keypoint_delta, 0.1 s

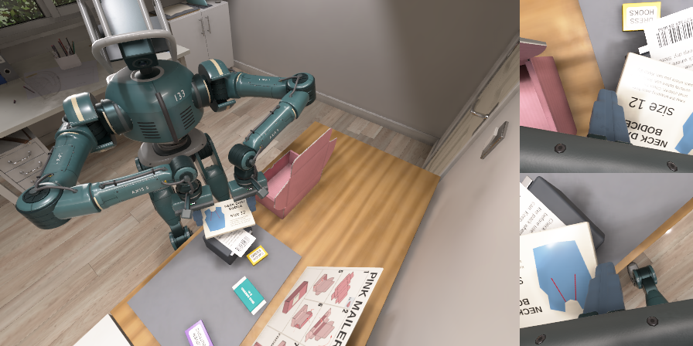R -199 678 384, 2 99 -16, -94 -4 -35, 0. L -35 684 439, 9 98 -15, -93 3 -37, 0. Base. Camera 1621, -1 76 65, 100 1 0

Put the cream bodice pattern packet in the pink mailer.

R507497506505501503505502503 L497498501489499495498500498 B500500500
